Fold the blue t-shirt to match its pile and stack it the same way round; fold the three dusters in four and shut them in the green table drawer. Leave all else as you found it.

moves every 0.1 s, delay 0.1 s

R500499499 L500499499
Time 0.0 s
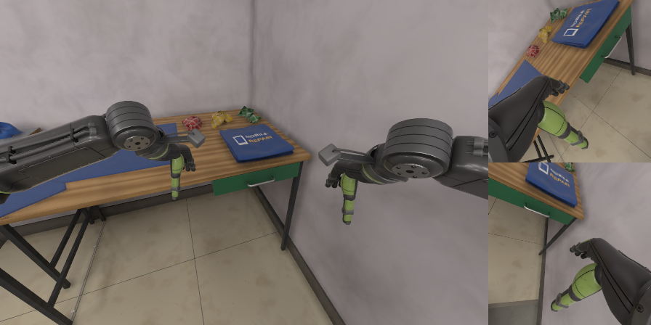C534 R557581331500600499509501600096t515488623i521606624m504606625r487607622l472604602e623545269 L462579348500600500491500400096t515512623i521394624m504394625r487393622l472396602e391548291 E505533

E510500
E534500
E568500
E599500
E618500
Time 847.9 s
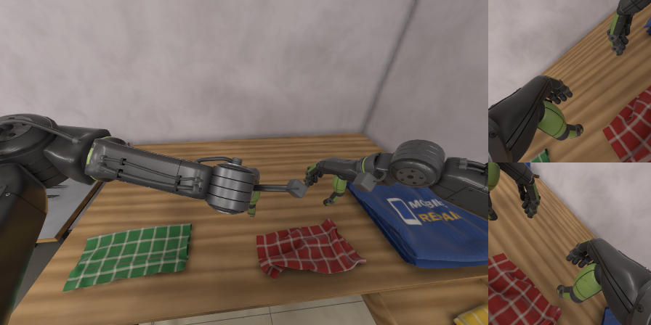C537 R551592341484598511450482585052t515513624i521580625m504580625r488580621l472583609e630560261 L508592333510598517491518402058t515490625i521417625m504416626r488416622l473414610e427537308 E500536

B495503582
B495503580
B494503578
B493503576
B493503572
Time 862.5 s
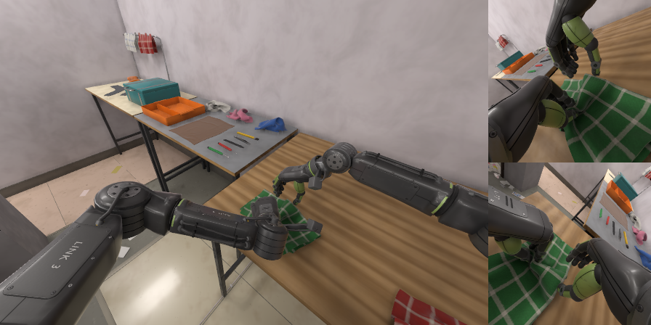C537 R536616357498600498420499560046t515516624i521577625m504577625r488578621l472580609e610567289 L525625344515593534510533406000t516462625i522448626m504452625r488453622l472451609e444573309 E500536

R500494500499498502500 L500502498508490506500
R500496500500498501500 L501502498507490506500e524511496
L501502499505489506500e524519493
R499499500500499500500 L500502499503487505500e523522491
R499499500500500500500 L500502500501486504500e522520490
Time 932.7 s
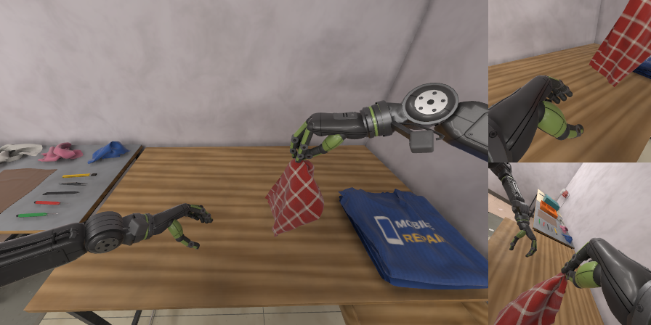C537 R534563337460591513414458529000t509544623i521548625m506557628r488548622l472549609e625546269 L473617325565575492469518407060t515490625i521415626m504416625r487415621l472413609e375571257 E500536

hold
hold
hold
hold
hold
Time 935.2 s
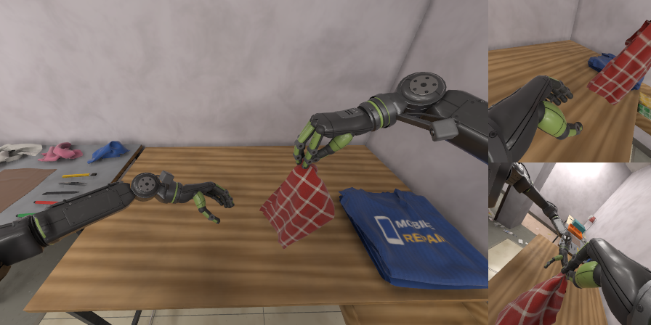C537 R535561330458591497410458493000t509544623i521548625m506557628r488548622l472549609e621548275 L488612339567562460446505416050t515486624i521420626m504420625r487420621l472418609e391578280 E500536

R502499493500490500500 L514496512495507497500
R502499493500490500500 L514497511496506497500
R501499493500492500500 L511498509497505498500
R501500494500494500500 L508497506497504499500
Re491506511 L505498502
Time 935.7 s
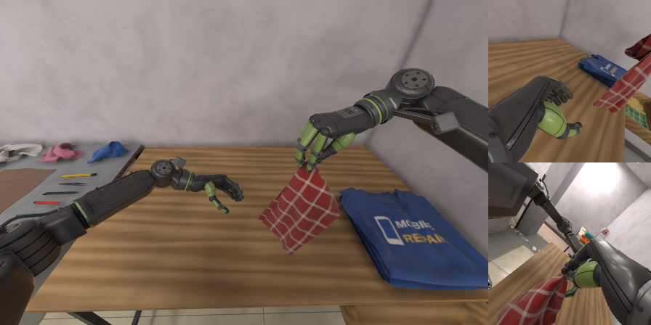C537 R535561327459590489412457477000t508544623i521547625m506557628r488548622l472549609e617550279 L495610346565554447436501423050t515486624i521421626m504420625r487420621l472418609e403582289 E500536

R501500498 L502499499500500500500
hold
hold
hold
hold
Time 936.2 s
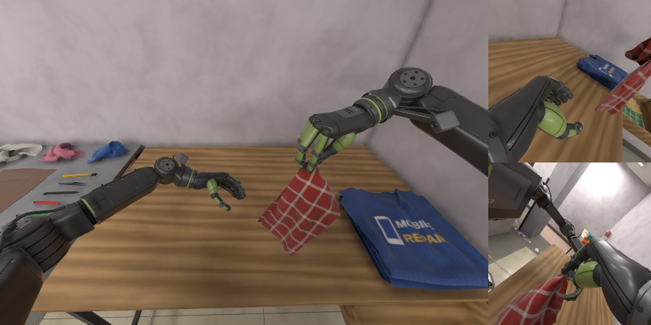C537 R535560326459591488413457475000t508544623i521547625m506557628r488548622l472549609e617551280 L496610347564553445435500424050t515486624i521421626m504420625r487420621l472418609e405582290 E500536

hold
hold
L500500499
hold
hold
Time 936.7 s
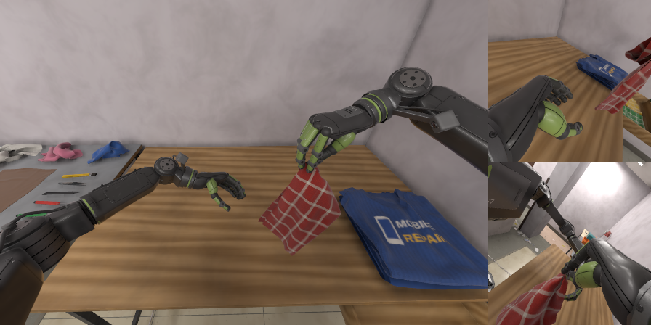C537 R535560326459591488413457475000t508544623i521547625m506557628r488548622l472549609e617550280 L496610347564553445435500424050t515486624i521421626m504420625r487420621l472418609e405582290 E500536

hold
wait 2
R502462498500500503500e485498516
R501441497499500505500e480496520
R495508491e496519506
R491579488499500501500e509540492 L501500498
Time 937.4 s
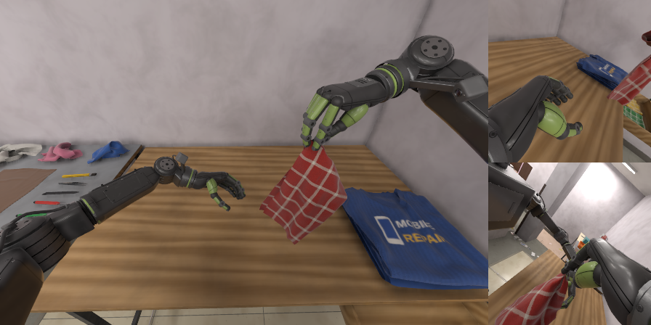C537 R535546326455588488415453475000t508544623i521547625m506557628r488548622l472549609e614549283 L496610347564553445435500424050t515486624i521421626m504420625r487420621l472418609e405581291 E500536

R503534498e499516502
R516442513e479474520
R511433511
R495518493
R486585482e512539489
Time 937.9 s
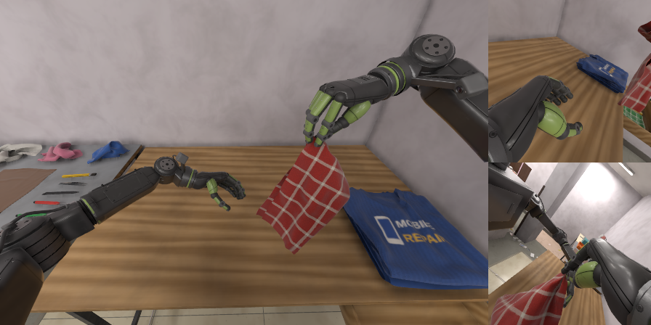C537 R536547328455588487415453475000t508544623i521547625m506557628r488547622l472549609e613549284 L496610347565553445435500424050t515486624i521421626m504420625r487420621l472418609e405582291 E500536

R497540491
R512450508
R513425512e476465522
R499506498e496501504
R490568488e509532493
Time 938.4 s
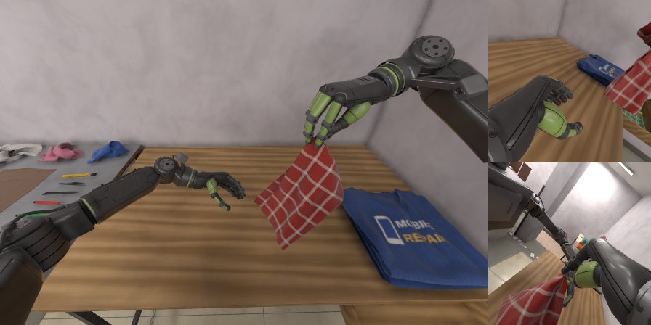C537 R537546328454588488415453475000t508544623i521547625m506557628r488547622l472549609e613550284 L496610347564553445435500424050t515486624i521421626m504420625r487420621l472418609e405582291 E500536

R497522492e499512502 Le508501505
R505449499e483478516
R503445500e483474515
R500483498e489492510
R501501499
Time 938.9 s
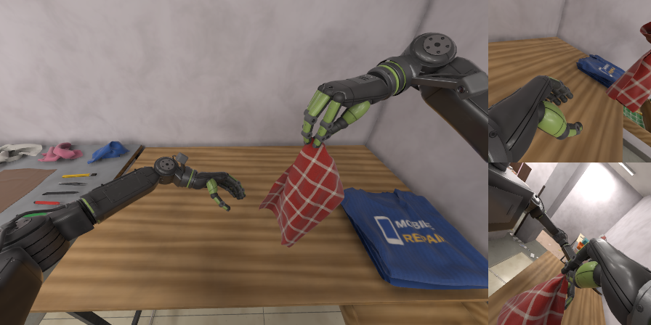C537 R535545326455588487415453475000t508544623i521547625m506557628r488547622l472549609e614549284 L496610347565553445435500424050t515486624i521421626m504420625r487420621l472418609e405581291 E500536

hold
hold
hold
hold
hold
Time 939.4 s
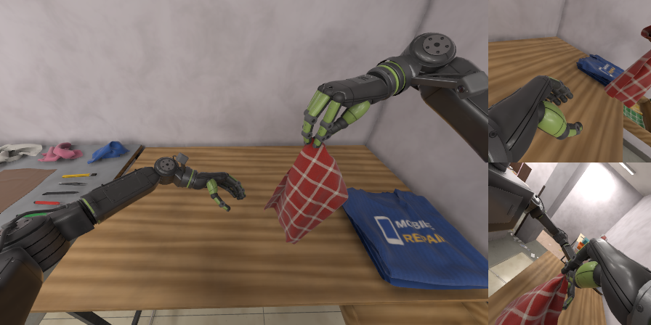C537 R535545326455588487415453475000t508544623i521547625m506557628r488547622l472549609e613549284 L496610347564553445435500424050t515486624i521421626m504420625r487420621l472418609e405581291 E500536

hold
hold
hold
hold
hold
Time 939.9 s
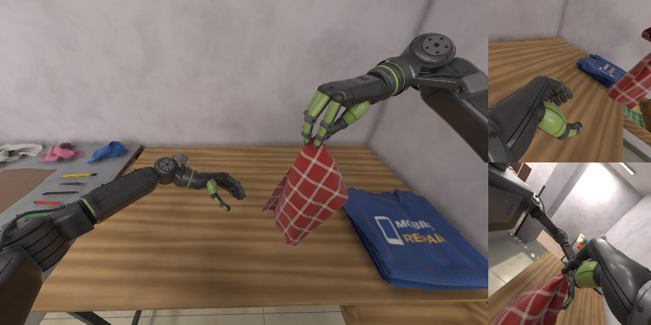C537 R535546326455588487415453475000t508544623i521547625m506557628r488547622l472549609e613550284 L496610347564553445435500424050t515486624i521421626m504420625r487420621l472418609e405581291 E500536

hold
hold
hold
hold
hold
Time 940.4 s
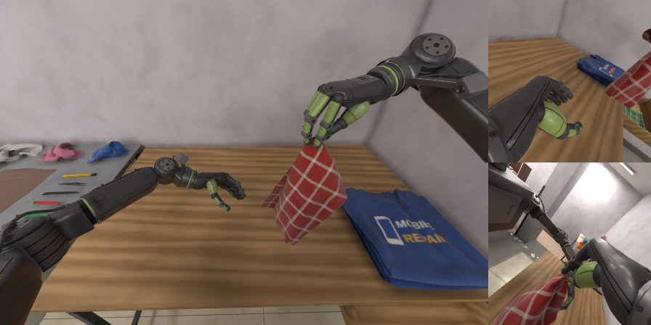C537 R535546326455588487415453475000t508544623i521547625m506557628r488547622l472549609e613550284 L496610347564553445435500424050t515486624i521421626m504420625r487420621l472418609e405581291 E500536

hold
hold
hold
hold
hold
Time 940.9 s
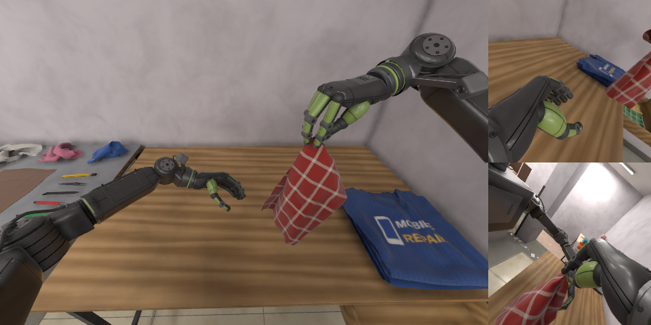C537 R535546326455588487415453475000t508544623i521547625m506557628r488547622l472549609e613550284 L496610347564553445435500424050t515486624i521421626m504420625r487420621l472418609e405581291 E500536

hold
hold
hold
hold
hold
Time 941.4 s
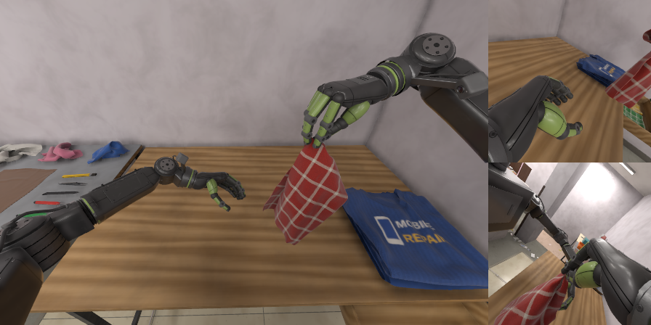C537 R535546326455588487415453475000t508544623i521547625m506557628r488547622l472549609e613550284 L496610347564553445435500424050t515486624i521421626m504420625r487420621l472418609e405581291 E500536

hold
hold
hold
L500498497500497499500t500489500i500511500m500511500r500511500l500512500
L499496495499494498500t500488500i500512500m500512500r500512500l500513500
L497494493499491498500t500495500i500505500m500505500r500506500l500506500
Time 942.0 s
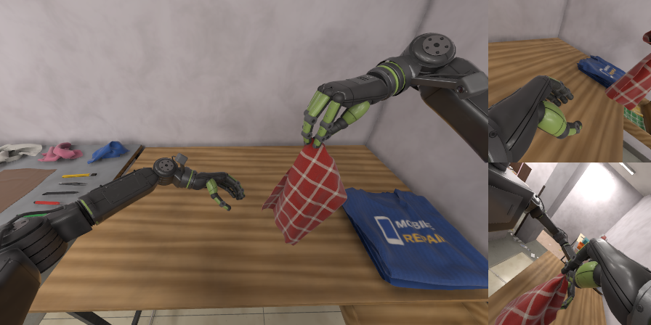C537 R535546326455588487415453475000t508544623i521547625m506557628r488547622l472549609e613549284 L496609347567552447437501422039t515481625i521426626m504426626r487426622l472425609e404581290 E500536

L496493492499488497500t501489498i500506499m500503499r500505500l500503500
L497492492499486497500t500497500i500503500m500503500r500503500
L498492491498486497500t501491498i500507498m500504499
L499492491498487497500t499501501i500501500m500502500
L500493491499487497500i500499500
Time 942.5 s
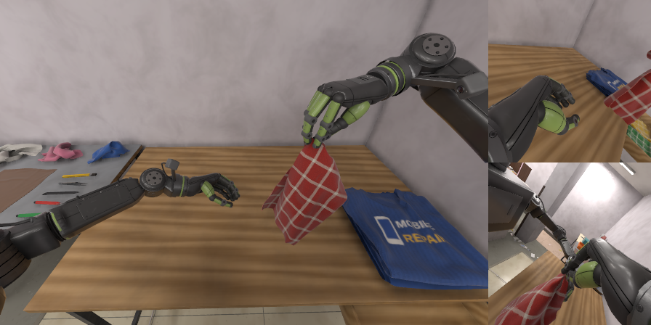C537 R535546326455588487415453475000t508544623i521547625m506557628r488547622l472549609e613550284 L494605344580547462457501410020t516469623i521436625m504433625r487433621l472431609e394580282 E500536

L500492491499487497500i500498501
L501493490499487497500e492484497
L502493491499488497500e495479501
L505493491499490497500e499469507
L508493489499491496500
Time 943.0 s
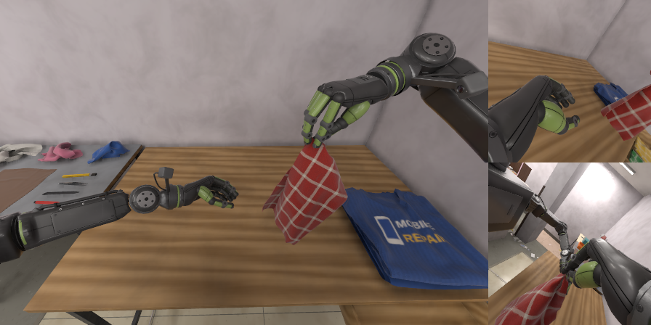C537 R536545326455588487415453475000t508544623i521547625m506557628r488547622l472549609e613550284 L494601341589541481479501402024t515472625i521434625m504433625r487433621l472431609e387570277 E500536

Re493502507 L509495489499492497500e513454517
L505496493500493498500e515459515
L503497495500493499500e516471513
L506496493500491498500e516480512
L511495491500489497500e520485515
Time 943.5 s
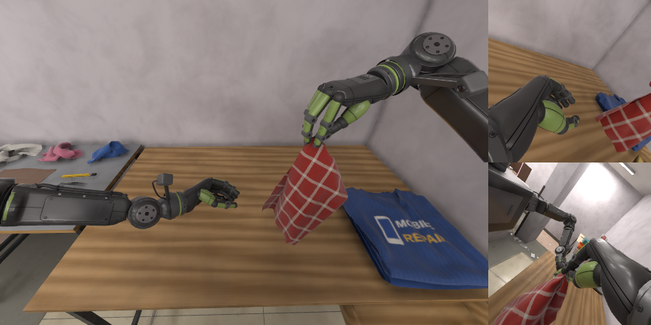C537 R535545326455588487415453475000t508544623i521547625m506557628r488547622l472549609e613550284 L496599339593537494494500400024t515472625i521434625m504433625r487433621l472431609e391546283 E500536

L515496490500487497500e519492516
L517495490500486497500
L516496490500488497500
L513496492501491497500
L509498495500494498500
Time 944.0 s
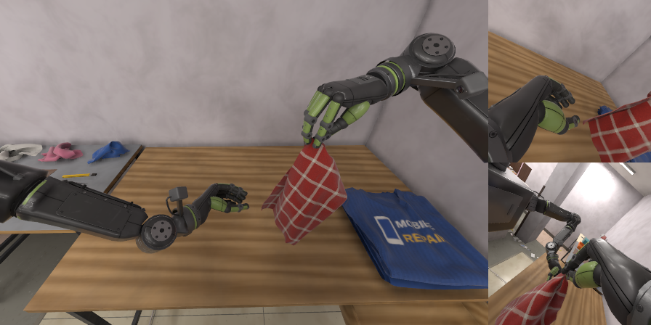C537 R535546326455588487415453475000t508544623i521547625m506557628r488547622l472549609e613550284 L503597335594532515516500401024t515472625i521434625m504433625r487433621l472431609e401539290 E500536

L504500497
hold
hold
hold
hold
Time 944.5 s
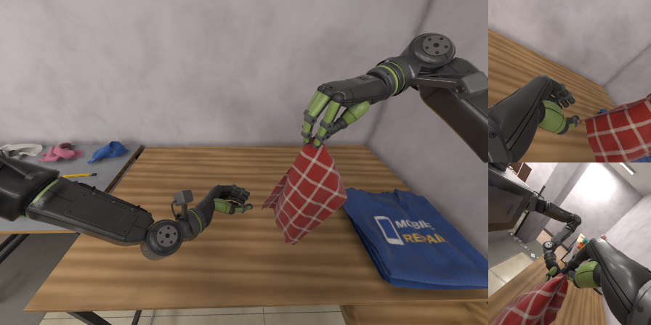C537 R535546326455588487415453475000t508544623i521547625m506557628r488547622l472549609e613550284 L504596334593531519520500402024t515472625i521434625m504433625r487433621l472431609e404540292 E500536

hold
L504501497
L506502496
L510503495
L512503496
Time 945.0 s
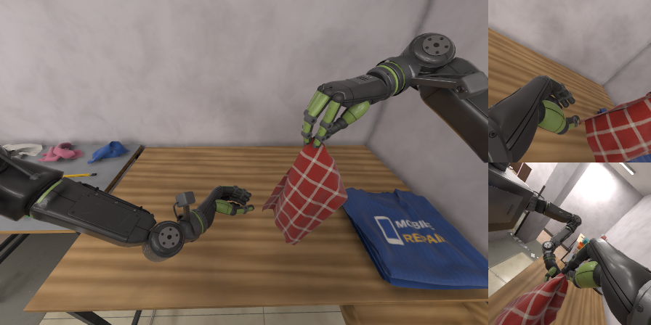C537 R535546326455588487415453475000t508544623i521547625m506557628r488547622l472549609e613550284 L505597334593531519520500402024t515472625i521434625m504433625r487433621l472431609e405540293 E500536

L513503496
L512503497
L513503498
L513503499
L513503500
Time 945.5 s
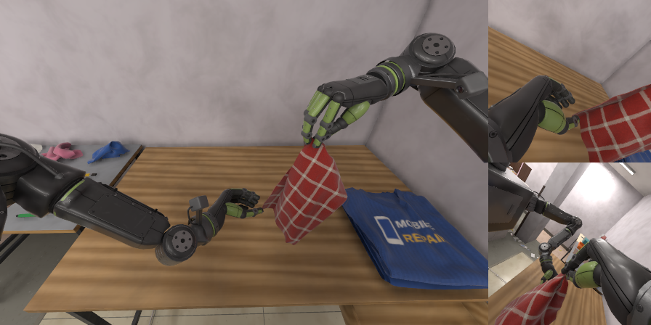C537 R535546326455588487415453475000t508544623i521547625m506557628r488547622l472549609e613550284 L512599333593531519520500402024t515472625i521434625m504433625r487433621l472431609e411542297 E500536

L512503500
L510502500
L508501500
hold
L502500499
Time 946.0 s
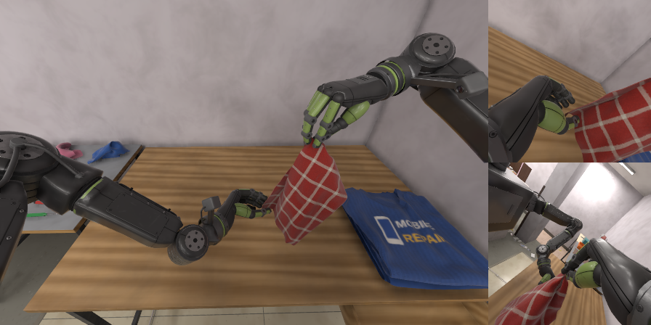C537 R535546326455588487415453475000t508544623i521547625m506557628r488547622l472549609e613550284 L517600334593531519520500402024t515472625i521434625m504433625r487433621l472431609e416543300 E500536

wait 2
Lt500494500i500505500m500505500r500505500l500505500
hold
Lt500494500i500506500m500505500r500505500l500505500
Lt500494500i500506500m500505500r500505500l500505500
Lt500494500i500506500m500505500r500505500l500505500
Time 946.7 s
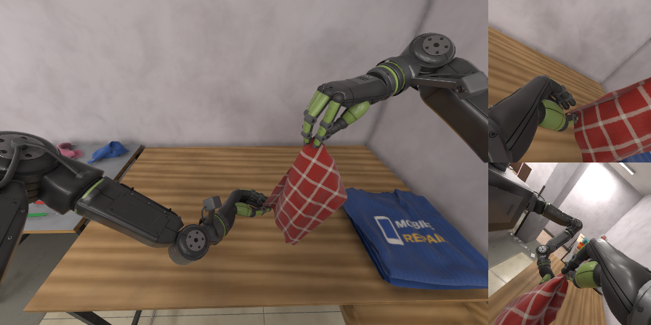C537 R535546326455588487415453475000t508544623i521547625m506557628r488547622l472549609e613550284 L517600334593531519520500402012t515466625i521440626m504439625r487439621l472436609e417543300 E500536

Lt500494500i500506500m500505500r500505500l500505500
Lt500494500i500506500m500505500r500505500l501505500
Li500505499m500505500r500505500l501505500
Lt500494500i500507499m500505500r500505500l500505500
Lt500493499i500507498m500506500r500505500l500505500
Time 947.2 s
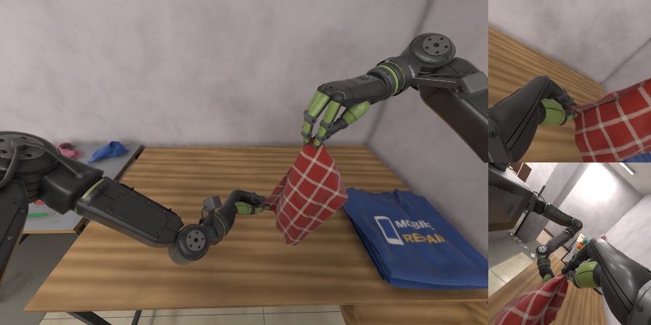C537 R535546326455588487415453475000t508544623i521547625m506557628r488547622l472549609e613550284 L517600334593531519520500402000t515460626i521447626m504446626r487447622l473444609e417543300 E500536

Lm500506500r500505500l500505500
Lt501486496i499506498m501503498r500504500l500504500
Lt503470488i498515494m501506496
Lt505456477i497523489m501510493
Lt506453473i496526487m501512493
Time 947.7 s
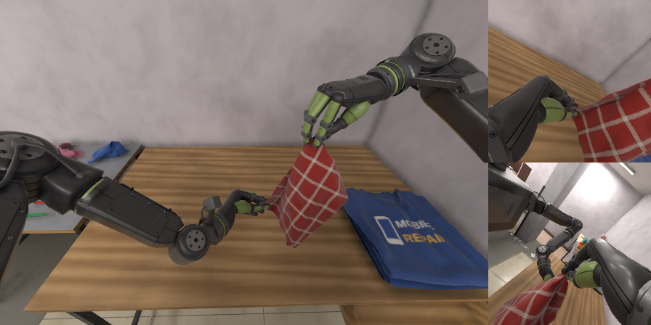C537 R535546326455588487415453475000t508544623i521547625m506557628r488547622l472549609e613550284 L517600334593531519520500402000t515457626i523447626m504449626r487453622l472451609e417543300 E500536

hold
Lt507456474
hold
hold
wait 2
R501502498500501500500 L497499500501502501500e497496498
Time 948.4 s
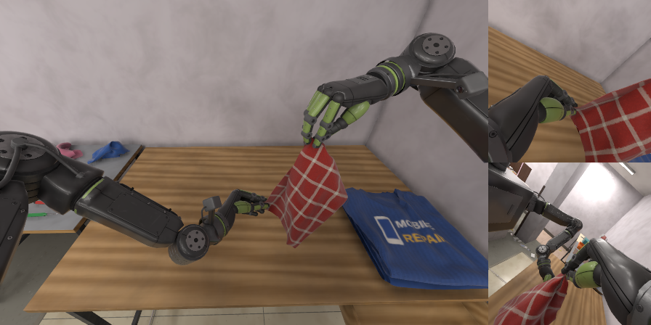C537 R535546326455588487415453475000t508544623i521547625m506557628r488547622l472549609e613550284 L517600334593531519520500402000t514455625i522446627m502450625r487453622l472451609e417543300 E500536

R502504499500503499500 L492498502500504503500
R503506499501504498500 L488496503500507504500
R504507499501505497500 L485494504500509505500
R504509499501505497500 L483493504500510506500
R504510499501505497500 L483491503500510506500
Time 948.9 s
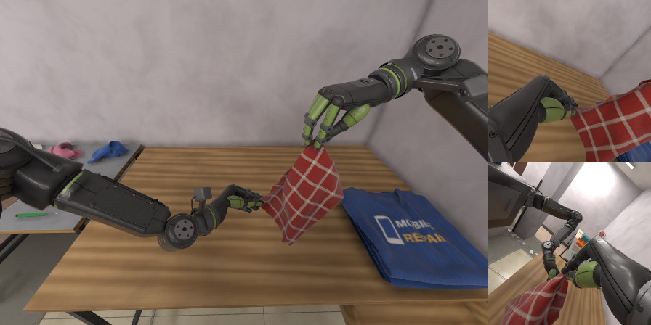C537 R536548327457590490413456480000t508544623i521547625m506557628r488547622l472549609e615550282 L512598335593535510510501401000t514455625i522446627m502450625r487453622l472451609e410538296 E500536

R504511499501506497500 L484490503500510506500
R504511499500506497500 L485489502500509506500
R504511499500506497500e501499499 L486489501500509506500
R504511499500506497500 L487488500501509506500
R504511500499506497500 L487486498503507507500
